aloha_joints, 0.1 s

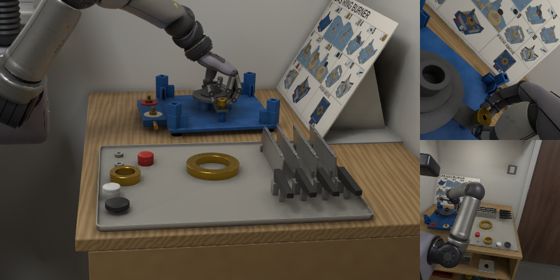R joints 152 16 39 106 -74 -49 80, 516 -32 73, 0 1 -100, 99 -17 0, 20, tips 12 23 104, 20 56 105, 5 55 106, -9 36 47. Torso joints 613. Base. Camera 290 -1520 549, 12 93 -36, 99 -13 2
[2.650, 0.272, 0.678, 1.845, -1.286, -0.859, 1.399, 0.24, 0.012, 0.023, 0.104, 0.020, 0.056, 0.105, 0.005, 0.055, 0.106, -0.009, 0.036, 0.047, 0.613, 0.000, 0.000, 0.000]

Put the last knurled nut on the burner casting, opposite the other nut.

[2.636, 0.339, 0.691, 1.863, -1.305, -0.805, 1.259, 0.28, 0.012, 0.021, 0.104, 0.020, 0.058, 0.105, 0.005, 0.057, 0.106, -0.009, 0.036, 0.047, 0.613, 0.000, 0.000, 0.000]
